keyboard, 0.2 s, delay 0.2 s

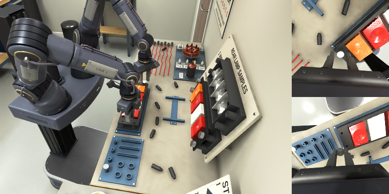R -53 655 595, 0 100 0, 43 0 90, 21. L 7 688 898, 0 100 0, -83 0 -55, 34. Base. Camera 773, 1 67 74, 100 -2 0

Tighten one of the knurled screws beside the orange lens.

R> d2 f9 w3 q1 x21 L> x34
